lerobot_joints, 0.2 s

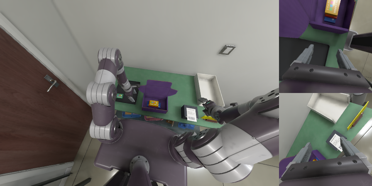R joints 43 -6 36 132 -50 -26 -123, 355 -358 1127, 63 -12 -77, -59 -73 -36, 94. L joints 7 39 25 106 61 21 28, 401 162 958, 3 -31 -95, -100 -10 0, 77. Torso joints 846. Base. Camera 8 15 1706, 51 12 -85, 23 -97 0
{"right_j1.pos": 42.6, "right_j2.pos": -6.1, "right_j3.pos": 36.2, "right_j4.pos": 131.8, "right_j5.pos": -50.3, "right_j6.pos": -25.7, "right_j7.pos": -123.5, "right_grip.pos": 100, "left_j1.pos": 7.4, "left_j2.pos": 38.7, "left_j3.pos": 25.2, "left_j4.pos": 106.5, "left_j5.pos": 61.3, "left_j6.pos": 20.8, "left_j7.pos": 28.5, "left_grip.pos": 82, "t1.pos": 845.5, "forward.pos": 0.0, "left.pos": 0.0, "turn_left.pos": 0.0}

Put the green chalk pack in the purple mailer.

{"right_j1.pos": 42.5, "right_j2.pos": -6.2, "right_j3.pos": 36.3, "right_j4.pos": 131.8, "right_j5.pos": -50.1, "right_j6.pos": -25.7, "right_j7.pos": -123.6, "right_grip.pos": 100, "left_j1.pos": 16.2, "left_j2.pos": 42.8, "left_j3.pos": 21.8, "left_j4.pos": 104.1, "left_j5.pos": 51.9, "left_j6.pos": 23.4, "left_j7.pos": 29.6, "left_grip.pos": 82, "t1.pos": 845.5, "forward.pos": 0.0, "left.pos": 0.1, "turn_left.pos": 0.0}
